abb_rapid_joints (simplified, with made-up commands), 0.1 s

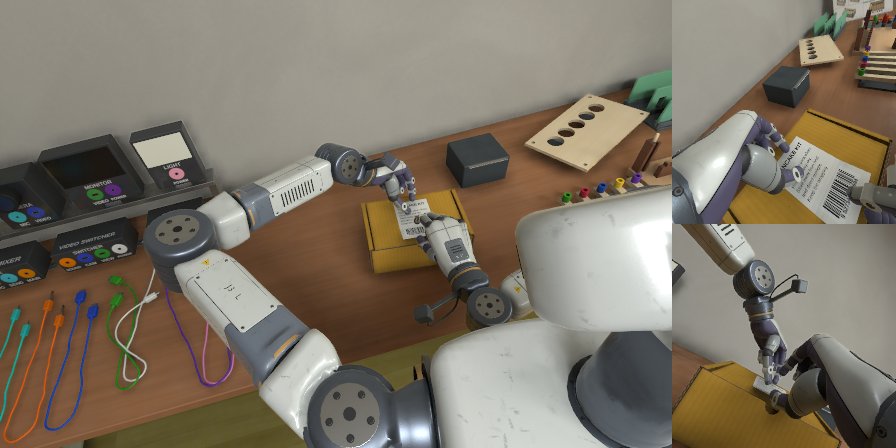R joints 73 12 -108 123 -30 -100 102, 475 92 117, 80 29 -52, 52 8 85, 13, tips 16 26 124, 15 64 126, 6 43 74, -10 40 65, -22 40 59. L joints 97 48 -104 97 106 -37 19, 579 102 98, -19 -38 -90, -86 51 -3, 16, tips 22 -22 125, 17 -62 124, 7 -44 72, -9 -41 64, -21 -39 57. Torso joints 588. Base. Camera -57 184 736, 68 10 -73, -1 -99 -14
T_ROB_R: MoveAbsJ [72.7,12.4,-108.0,123.3,-30.2,-99.8,102.1], v10, fine, tool0;
T_ROB_R: g_MoveTo 13.2;
T_ROB_R: Set_thumb [15.6,25.6,123.9];
T_ROB_R: Set_index [15.1,64.3,125.6];
T_ROB_R: Set_middle [6.4,43.2,73.9];
T_ROB_R: Set_ring [-9.6,40.4,65.4];
T_ROB_R: Set_little [-21.8,40.0,58.5];
T_ROB_L: MoveAbsJ [97.0,48.0,-103.7,97.3,106.3,-37.0,19.1], v10, fine, tool0;
T_ROB_L: g_MoveTo 15.6;
T_ROB_L: Set_thumb [21.9,-22.2,124.8];
T_ROB_L: Set_index [16.6,-61.7,123.7];
T_ROB_L: Set_middle [6.8,-43.8,71.6];
T_ROB_L: Set_ring [-9.5,-40.7,63.6];
T_ROB_L: Set_little [-21.4,-39.1,57.4];
Set_torso [587.9];
Set_base [0.0,0.0,0.0];

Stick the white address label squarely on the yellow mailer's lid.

T_ROB_R: MoveAbsJ [73.3,14.2,-108.2,124.9,-30.1,-96.8,102.9], v100, fine, tool0;
T_ROB_R: g_MoveTo 9.7;
T_ROB_R: Set_thumb [15.5,29.6,123.9];
T_ROB_R: Set_index [14.9,64.5,126.0];
T_ROB_R: Set_middle [6.4,43.2,74.0];
T_ROB_R: Set_ring [-9.6,40.1,65.2];
T_ROB_R: Set_little [-21.0,39.4,59.9];
T_ROB_L: MoveAbsJ [96.0,47.8,-104.0,96.5,106.2,-36.6,18.3], v60, fine, tool0;
T_ROB_L: g_MoveTo 16.1;
T_ROB_L: Set_thumb [15.2,-25.4,124.4];
T_ROB_L: Set_index [15.3,-68.9,125.5];
T_ROB_L: Set_middle [5.8,-43.7,72.3];
T_ROB_L: Set_ring [-9.5,-40.7,64.6];
T_ROB_L: Set_little [-21.2,-39.1,57.5];
Set_base [0.1,0.0,0.0];
